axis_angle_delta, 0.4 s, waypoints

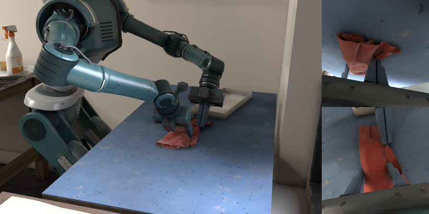R 402 -218 17, 19 62 -76, 96 -26 3, 56. L 463 -152 20, -14 -57 -81, 97 -24 -1, 2. Base. Camera 502 -1342 475, -13 94 -32, 99 15 1

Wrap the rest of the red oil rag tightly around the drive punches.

right position: 0.0 0.1 0.2; rotation: -0.28 -0.96 0.01 2.7; gripper: 6.0
left position: 0.0 0.0 0.0; gripper: 0.0
base: 0.0 0.0 0.0
